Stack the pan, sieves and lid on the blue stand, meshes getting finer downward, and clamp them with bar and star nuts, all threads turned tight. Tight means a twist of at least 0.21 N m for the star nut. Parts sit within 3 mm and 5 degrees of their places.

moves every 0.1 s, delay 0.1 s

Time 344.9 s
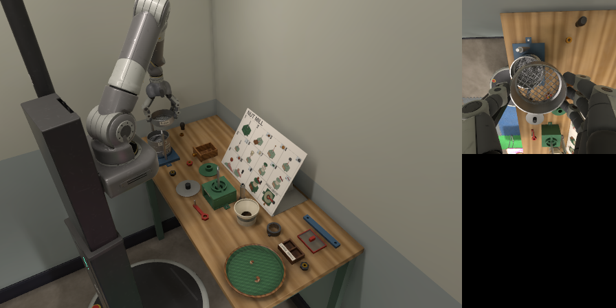C538 R411717603500600500591500542105t500434676i530553678m500562678r470554678e434579535

R484526491
R491530494
R497524497
R499514499
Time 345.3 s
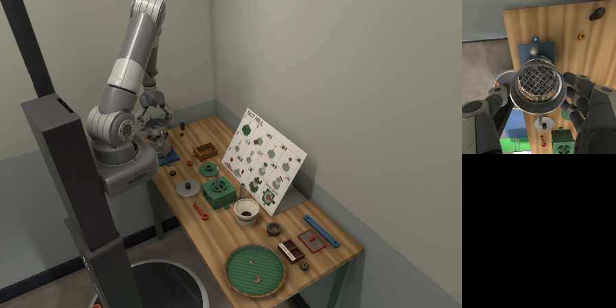C538 R406728600500600500592500540105t500434676i530553678m500562678r470554678e431583541

R500507500
R500503500
R500501500
hold
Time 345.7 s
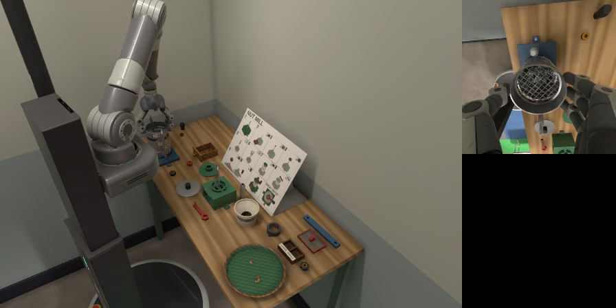C538 R406730600500600500592500540105t500434676i530553678m500562678r470554678e431585542

hold
R500503500
R501507500
R501510500
R500509500
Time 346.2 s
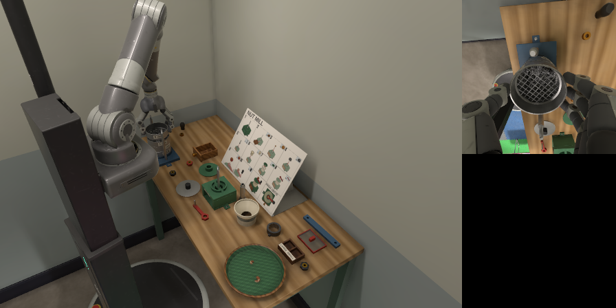C538 R406733600500600500592500540105t500434676i530553678m500562678r470554678e431586544

R500507500
R500505500
hold
hold
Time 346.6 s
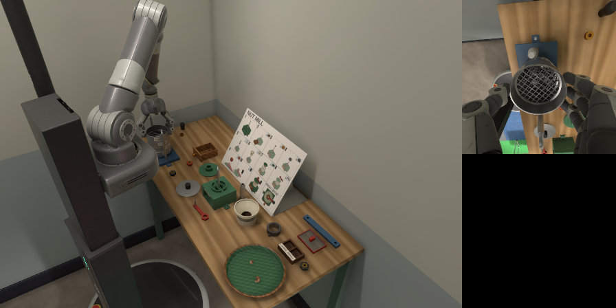C538 R406735600500600500592500540106t500433675i530554678m500562678r470554678e431588545

Rt500511501i500495500m500492501r500495500
R500500500t500504500i500498500m500497500r500498500
Rt500499500i500501500m500501500r500501500
R500499499t500498500i500502500m500502500r500502500
R501491498t500497500i500504500m500503500r500504500
R504482494t500508501i500499500m500498501r500499500e507489487
R510479483t500514501i500496500m500495501r500496500e509483479
R518484470t500518501i500493500m500492501r500493500
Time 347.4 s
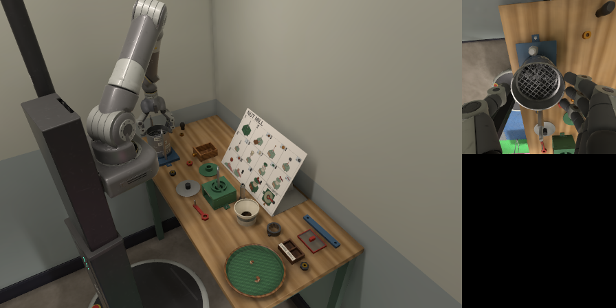C538 R407730598500600500592499540106t500434676i530555678m500563678r470556678e433583540

R523494461t500515500i500493500m500493500r500493500
R526505456t500503499i500494500m500496499r500494500
R527513454t500504499i500488500m500490499r500488500
R527517454t500509500i500488500m500489500r500488500
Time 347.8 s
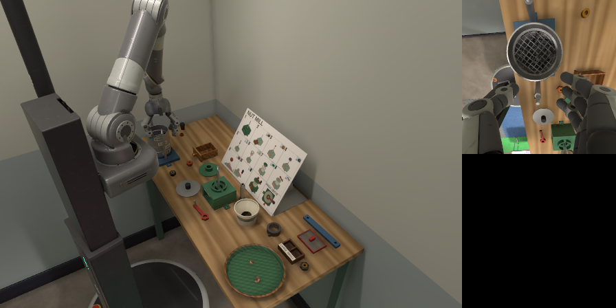C538 R418729581500600501592500540084t500448676i530548678m500555678r470548678e436576530

R527519455t500511500i500488500m500488500r500488500
R527519455t500512500i500495500m500488500r500495500
R526519456t500511500i500495500m500488500r500495500e509502496
R526519456t500505500m500490500r500496500e507504500
